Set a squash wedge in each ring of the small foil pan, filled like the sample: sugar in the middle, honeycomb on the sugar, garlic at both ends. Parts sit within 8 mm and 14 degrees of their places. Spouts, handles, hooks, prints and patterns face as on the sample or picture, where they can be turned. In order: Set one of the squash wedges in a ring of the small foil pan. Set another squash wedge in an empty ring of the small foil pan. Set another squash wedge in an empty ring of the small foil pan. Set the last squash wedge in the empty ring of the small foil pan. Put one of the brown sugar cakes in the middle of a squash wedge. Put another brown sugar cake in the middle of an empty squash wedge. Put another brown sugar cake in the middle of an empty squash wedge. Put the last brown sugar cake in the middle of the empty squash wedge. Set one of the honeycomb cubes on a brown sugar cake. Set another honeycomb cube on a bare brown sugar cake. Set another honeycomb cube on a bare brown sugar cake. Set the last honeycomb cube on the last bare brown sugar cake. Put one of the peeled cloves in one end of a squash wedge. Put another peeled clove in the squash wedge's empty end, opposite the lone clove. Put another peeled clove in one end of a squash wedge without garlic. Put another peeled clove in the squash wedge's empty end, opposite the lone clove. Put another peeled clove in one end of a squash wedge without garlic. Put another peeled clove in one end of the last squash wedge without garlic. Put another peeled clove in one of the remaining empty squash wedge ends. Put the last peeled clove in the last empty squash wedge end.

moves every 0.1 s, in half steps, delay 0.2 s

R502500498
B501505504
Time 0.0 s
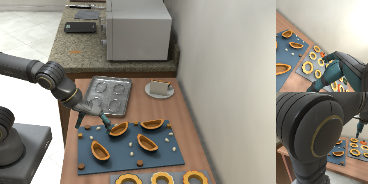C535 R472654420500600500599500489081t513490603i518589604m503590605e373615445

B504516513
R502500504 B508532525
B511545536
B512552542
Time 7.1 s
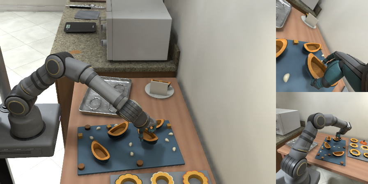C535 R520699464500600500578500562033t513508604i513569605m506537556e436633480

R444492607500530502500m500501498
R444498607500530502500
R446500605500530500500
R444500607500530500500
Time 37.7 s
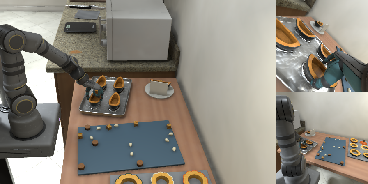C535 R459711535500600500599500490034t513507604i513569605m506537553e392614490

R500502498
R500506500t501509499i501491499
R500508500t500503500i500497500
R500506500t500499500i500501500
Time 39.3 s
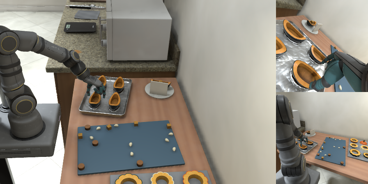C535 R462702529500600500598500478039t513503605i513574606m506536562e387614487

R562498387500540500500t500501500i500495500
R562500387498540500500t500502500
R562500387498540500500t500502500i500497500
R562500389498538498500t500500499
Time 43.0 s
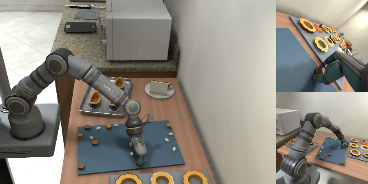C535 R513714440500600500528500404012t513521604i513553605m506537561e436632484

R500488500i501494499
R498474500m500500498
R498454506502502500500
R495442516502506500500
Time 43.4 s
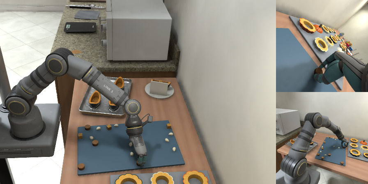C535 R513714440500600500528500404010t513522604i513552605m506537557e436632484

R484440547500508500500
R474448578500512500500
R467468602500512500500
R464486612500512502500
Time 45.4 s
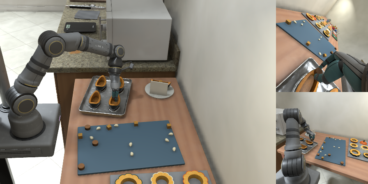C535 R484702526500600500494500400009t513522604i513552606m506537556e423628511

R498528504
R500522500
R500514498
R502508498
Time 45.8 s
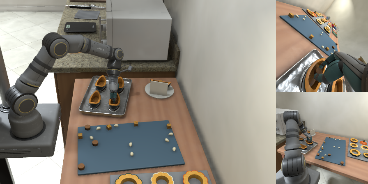C535 R483709532500600500491500400009t513522604i513552606m506537556e425631515

hold
hold
hold
hold
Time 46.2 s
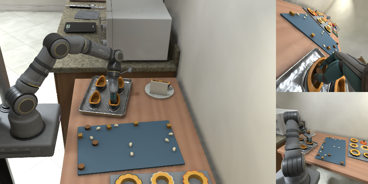C535 R483712532500600500491500400009t513522604i513552606m506537556e425632516

hold
R500498496
hold
hold
R500500498500502500500
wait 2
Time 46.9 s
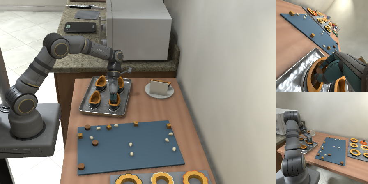C535 R483711532500600500491500400009t513522604i513552606m506537556e425632515

hold
R500500498t500503499i500498499
R500502498t501500500i500499500
Rt500499500i500501500
R502500500t500498500i500502500
R502488500t500498500i500502500
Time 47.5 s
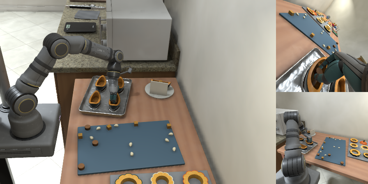C535 R482712532500600500490500400010t513522604i513552606m506537556e425632515

R500474498t500497500i500503500
R497456490t500494500i500508500m500500502
R495446476t500499500i500504500m500499503
R487450443t500495500i500507500m500499503
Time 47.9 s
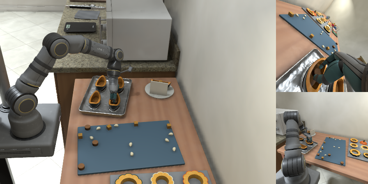C535 R483709532500600500490500400014t513519604i513555606m506537556e425632515

R477462411t500498500m499500504
R470480389
R468492386
R470498383m500500501
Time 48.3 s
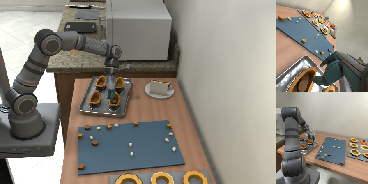C535 R480701520500600500490500400022t513515604i513562606m505536560e420625509

R470498383m500500501
R470498383
R468500384500502500500
R468502384t500501500
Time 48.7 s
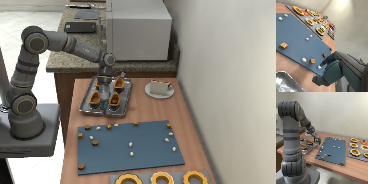C535 R474700499500600500490500400022t513515604i513563606m505537562e411618499

R470504387
R473508399
R476514417
R481518441
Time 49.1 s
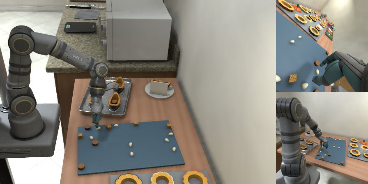C535 R468701478500600501490501401022t513515604i513563606m505537562e402615490

R488520463
R495514480
R497510490
hold
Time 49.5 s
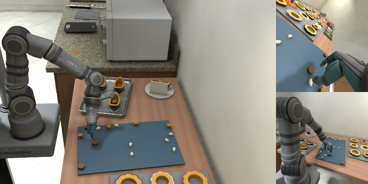C535 R465704468500600501490501401022t513516604i513563606m505537562e399615487

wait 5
R502500500
hold
hold
R508514494
R513528489
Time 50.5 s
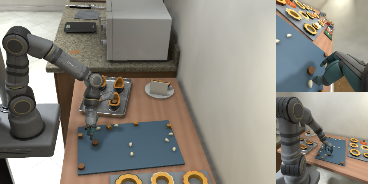C535 R465705467500600500489500401022t513516604i513563606m505537562e399615487

R515540487
R512540491t500503500i500495499
R506534494t500505500i500493499
R504526498
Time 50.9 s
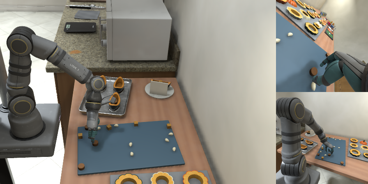C535 R466709466500600500489500401022t513516604i513563606m505537562e404615489

Rt500504500i500496500
R500506500t499504500i499496500
Rt499504500
Rt500504500i500496500
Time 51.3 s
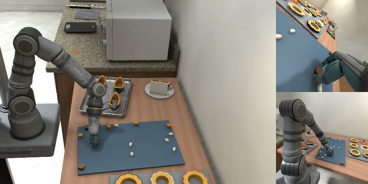C535 R467715465500600500489500401014t513520605i513557605m505537562e408616490

Rt500502499i500498499
Rt501504499i501496499m500500498
Rt501506499i501494499m500500497
hold
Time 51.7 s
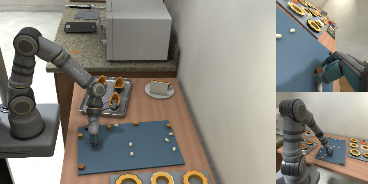C535 R467715465500600500489500401011t513522605i513555605m505537562e408616490

Rt500505499m500500497
R502498498t500505499m500500497
R502490498
R502476500m500500498
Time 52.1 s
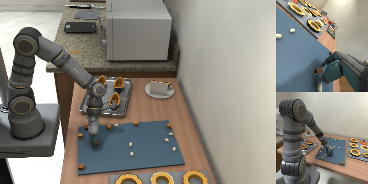C535 R467715465500600500489500401010t513523605i513554606m505537559e408616490

R500456506t500505499
R499442516
R496440544t501506499i501494499
R492446575
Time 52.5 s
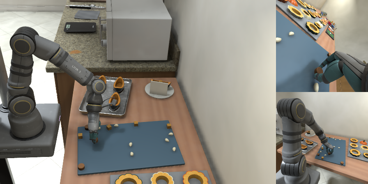C535 R467709466500600500489500401009t513523605i513554605m505537556e405616489

R489466599
R488482611
R488496615
R488500615
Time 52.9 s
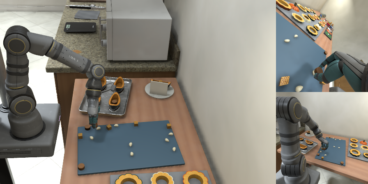C535 R465701480501600500490500401009t513524605i513553606m505537556e399615489

R488502615
R488500615
R488500615
R488500613500498502500
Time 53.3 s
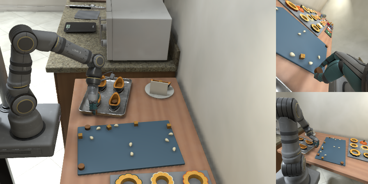C535 R463700501501600500490500401008t513524605i513553606m505537556e402615493

R488506613
R488512609
R491528591502500500500
R494540566
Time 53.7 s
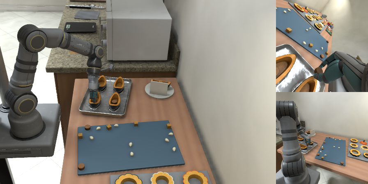C535 R460701523500600499490499400008t513524605i513553606m505537556e408618501

R496542538
R499536516
R500526502
R502520498
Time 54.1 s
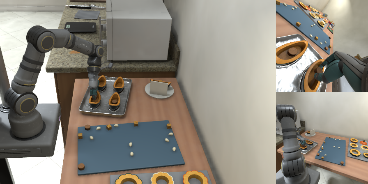C535 R459708535500600499490499400008t513524605i513553606m505537556e413622509

R502514498
R502508498
hold
hold
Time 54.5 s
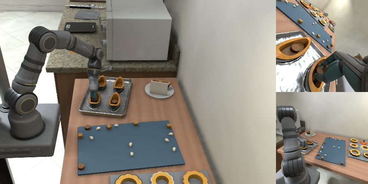C535 R459712535500600500490500400008t513524605i513553606m505537556e414624511

hold
R500502498t500503499i500497499
R500504496t500499500i500499500
Ri500501500
R502498498t500498500i500502500
R502488498t500498500i500503500
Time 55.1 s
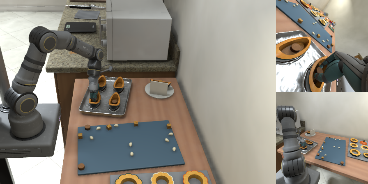C535 R459712535500600500490500400009t513523605i513553606m505537556e414624511

R502474498t500497500i500503500
R499456490t500495500i500507500m500500502
R499444478t500499500i500502500m500501503
R495450444t500495500i500506500m500500505
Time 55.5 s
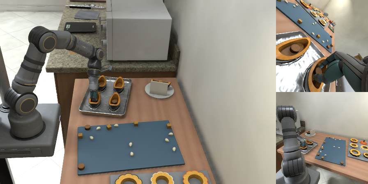C535 R459710534500600500490500400013t513521605i513556606m505537556e414623511

R491462412t500497500
R490478388m500499503
R490490380
R488498380m500500501
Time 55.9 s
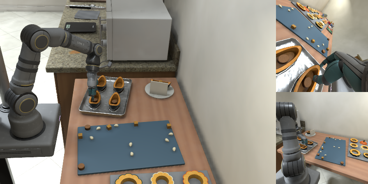C535 R458702526500600500490500400020t513517605i513562606m505537561e408619503

R488502384498502500500
R488508396
R489516412
R491520438
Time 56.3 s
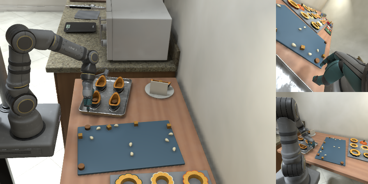C535 R456701504500600500490500401022t513516605i513564606m505536562e399615492

R492520462
R497514480
R499508490
R500504496
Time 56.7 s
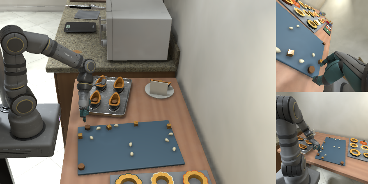C535 R454704491500600500490500401022t513516605i513564606m505537562e395614488

hold
hold
hold
R508514494
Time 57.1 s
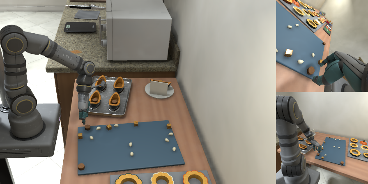C535 R453705490500600500489500401022t513516605i513564606m505537562e395614488

R513528489
R515540487
R513542489t500503500i499496500
R508536494t500506500i499493500
R504524498
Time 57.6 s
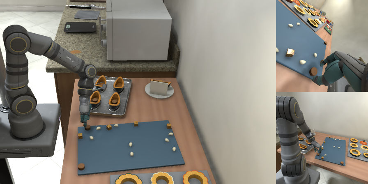C535 R455709489500600500489500401022t513516605i513564606m505537562e399615490

R500514500t500505500i500492500
Rt500505500i501492500
Rt500505500i501492500
Rt500503499i501494498
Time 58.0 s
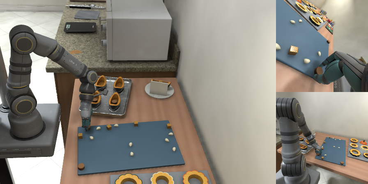C535 R456715488500600500489500401013t513521605i512557606m505537562e402615492

Rt500505498i501493497m500500498
Rt500506498m500500497
R502500498
Ri500496499m500500497
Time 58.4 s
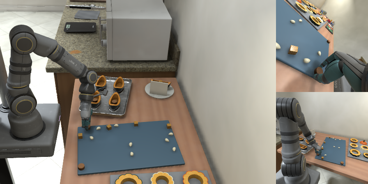C535 R456715488500600500489500401011t513522605i513553606m505537562e402615492

hold
R502498500
R500488500t501505499i501495499m500500497
R500474500
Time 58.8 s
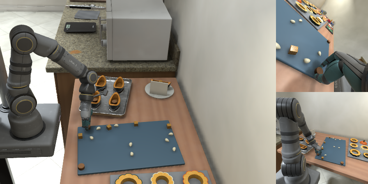C535 R456715488500600500489500401010t513523604i513553605m505537558e402615492

R500456504
R503442516502498500500
R506438546500494500500
R508446578500492500500
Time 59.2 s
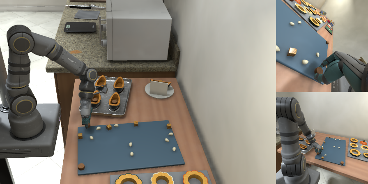C535 R456711489500600500489500401009t513523604i513553605m505537556e400615491

R509466602500492502500
R510484614500494502500
R510496616500494502500
R510500618500494500500
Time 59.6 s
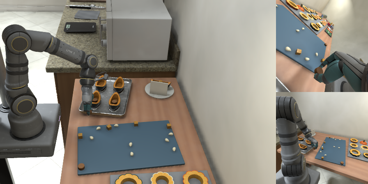C535 R457701501500600500494500400009t513523604i513553605m505537555e398615491

R512500616502492500500
R512500618502492500500
R510500618502492500500
R510500618502492500500
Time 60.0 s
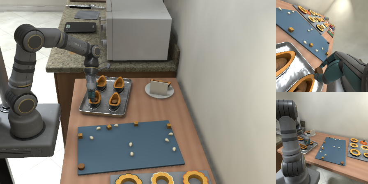C535 R459700523500600499498499400009t513523604i513553605m505537555e406618501

R510500616502492500500
R510500616502492500500
R510506616500492500500
R510512610500494500500
